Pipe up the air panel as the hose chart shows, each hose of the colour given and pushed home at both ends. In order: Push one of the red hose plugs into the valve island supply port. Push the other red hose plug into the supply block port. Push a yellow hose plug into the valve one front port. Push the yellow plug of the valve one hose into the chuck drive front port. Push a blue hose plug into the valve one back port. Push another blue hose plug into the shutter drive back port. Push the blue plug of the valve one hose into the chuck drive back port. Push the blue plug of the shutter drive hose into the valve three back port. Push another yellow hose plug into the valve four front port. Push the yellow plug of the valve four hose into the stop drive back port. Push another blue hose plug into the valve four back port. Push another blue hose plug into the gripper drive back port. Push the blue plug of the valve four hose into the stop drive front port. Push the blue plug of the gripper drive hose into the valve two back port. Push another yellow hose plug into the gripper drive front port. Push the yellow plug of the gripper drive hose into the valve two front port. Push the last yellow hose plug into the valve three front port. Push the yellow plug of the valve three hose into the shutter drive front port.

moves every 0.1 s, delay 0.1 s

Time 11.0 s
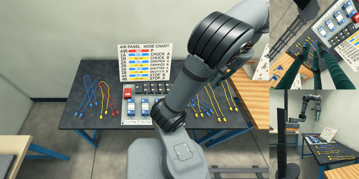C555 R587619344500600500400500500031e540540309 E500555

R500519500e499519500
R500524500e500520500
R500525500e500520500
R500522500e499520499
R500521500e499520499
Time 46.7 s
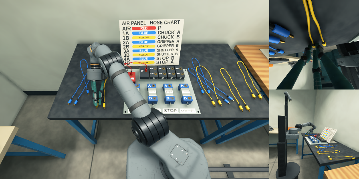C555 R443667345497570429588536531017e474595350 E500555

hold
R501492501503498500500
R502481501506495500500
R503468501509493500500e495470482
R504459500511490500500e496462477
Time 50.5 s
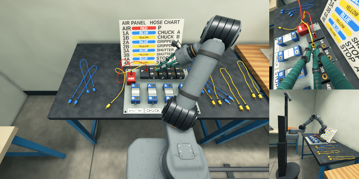C555 R536646394431571513480464591016e564557345 E500555

R502508499505500500500
R502508499
R500506500
R499505500
R499505500
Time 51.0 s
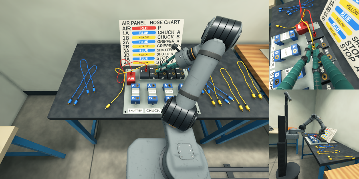C555 R537649394431570516480460590016e565558345 E500555

R499506500
R500506500
hold
hold
hold
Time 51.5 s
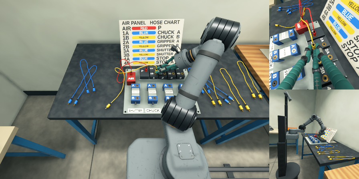C555 R536651394430570516480460590016e565559346 E500555

R500501500498500489500
R500501500496501478500
R500500499495501470500
R501500499495501468500
R502499500495501470500
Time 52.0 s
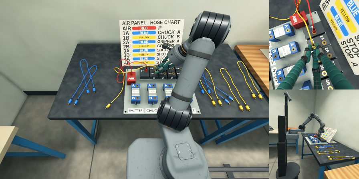C555 R536651394462592511470476592016e547550340 E500555

R502501500496501475500
R502505501498501489500
R503509501500500502500
R504512501501500506500
R503514501
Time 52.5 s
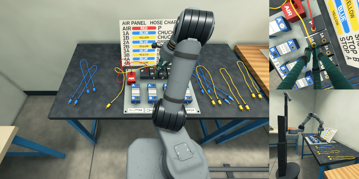C555 R536651394475596510468482593016e539549339 E500555

hold
hold
R501504501
R501501501
R501500500
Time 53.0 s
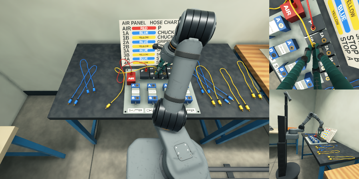C555 R536652394476597509468483593016e540550339 E500555

hold
R501500500
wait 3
R501500500500500500510
hold
hold
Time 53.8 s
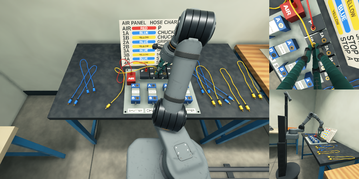C555 R536652394477597509468483593017e540549339 E500555

hold
R500498500500500500506
R501490500
R503480499
R503468498499504499500
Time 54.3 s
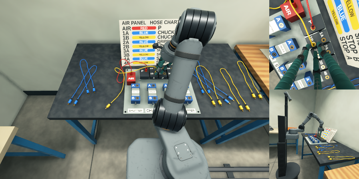C555 R537649394477597510468483593032e540548336 E500555

R499459495498510497500
R488455488497519495500
R475457480496526493500
R461473472494530492500
R451490467493532492500
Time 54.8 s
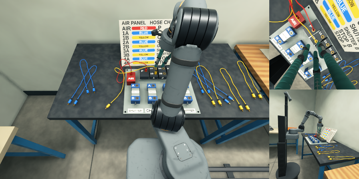C555 R530627387488599512498488599032e527541321 E500555

R446499465492533492500
R445501463491533493500
R446501463491532495500
R446501465490532496500
R446502466489532497500
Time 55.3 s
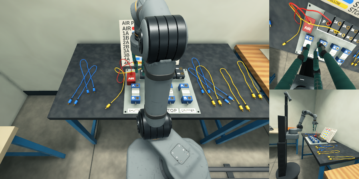C555 R501626368503600499555499584032e508541312 E500555

R446502466489532498500
R446502465490532499500
R447504466490532501500
R451514469490532503500
R458526474490531504500
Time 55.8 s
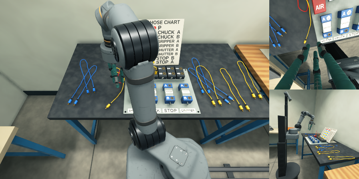C555 R472628350498598479593510536032e495545312 E500555

R471537482492526504500
R483543490495521503500
R490541495497516503500
R493534497498513503500e495510506
R495525498499510503500e495511503
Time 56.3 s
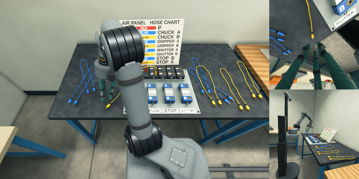C555 R459648342483594471599516495032e490550316 E500555

R497517498499506502500e497509500
R499508499500503501500
hold
R500500501
hold
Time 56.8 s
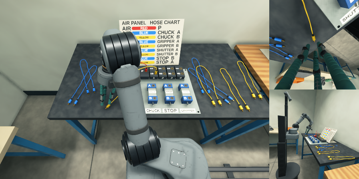C555 R458655341478593471597519486032e489553316 E500555

hold
hold
R501505500497500502500
R502510501493500505500
R502515503490501507500
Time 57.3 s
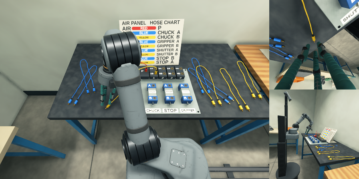C555 R459657342475591466597521486032e490555321 E500555

R503517502488501509500
R503519501489501508500
R503519501492501506500
R501516501496500504500
R500511500
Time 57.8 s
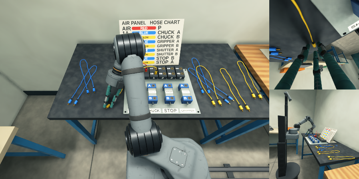C555 R460666342464580452593530480032e494565336 E500555

R500509500500500500500
hold
hold
R501506501501500499490
R502504503501500499490
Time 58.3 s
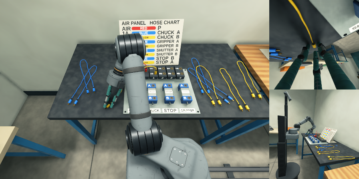C555 R460666343464579451593530480032e494566338 E500555

R502503503501500499490
R502503502501500499490
R501501500501500499478
hold
R500500500500500500500
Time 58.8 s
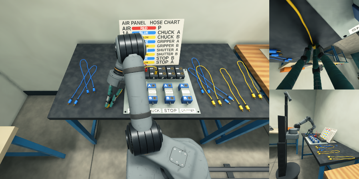C555 R460666343464580452593530480017e494566337 E500555

hold
hold
R501491500502495499500
R502481500504490497500
R502469499506484496500
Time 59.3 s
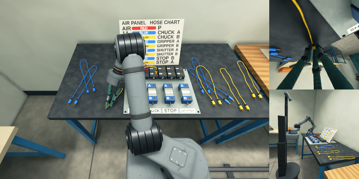C555 R461662343469582452595529488016e493563335 E500555

R502460498508478496500
R503452499511473496500
R505446498512470496500
R507445498513469497500
R510450499513468499500
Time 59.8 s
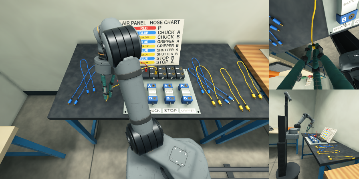C555 R463636342497593464590519540015e490549318 E500555

R516463500512468500500
R523477501512468502500
R530489501513468504500
R535495501513469505500
R536498502512469507500
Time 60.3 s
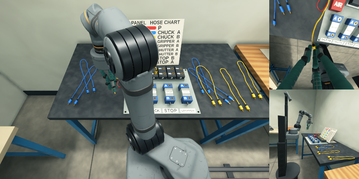C555 R476624343505599491550506587015e499540298 E500555

R535499503511469508500e526493463
R535499504509469509500
R535498503508469510500
R535498504507469512500
R535498505506469513500
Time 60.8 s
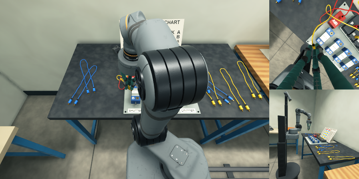C555 R496623345486599507493492599015e514539282 E500555

R534498505504468513500
R533499504502468513500
R533499505500468514500
R534499505499468514500
R533499505498468514500
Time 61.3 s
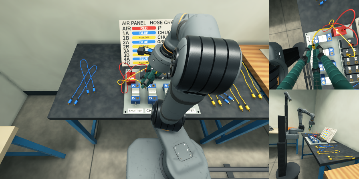C555 R514623347460591494442480579016e530538297 E500555

R531501505496468514500
R527510504494469513500
R523521504493470512500
R515532503493471511500
R507540502494474509500
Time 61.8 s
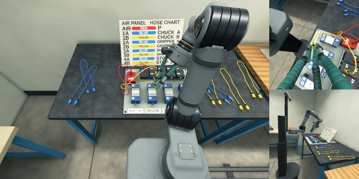C555 R527631349453577457413469539016e550544331 E500555

R503539501495479506500
R502533501496483504500
R502525501497487503500
R501517501498491502500
R500509500
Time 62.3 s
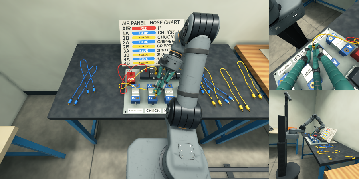C555 R529647349462568437408463515016e550558352 E500555

R500503499500499500500
hold
hold
R499503504502500501500
R498507506504500502500
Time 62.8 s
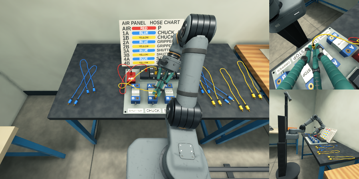C555 R529648350462568437408462514016e550559353 E500555

R499507504503500502500
R499506501
R499505499
R499505498
R500505499
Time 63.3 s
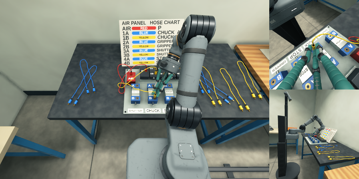C555 R528651350461569439409460513016e550560354 E500555

R501504501
R501504503
R502504504
hold
hold
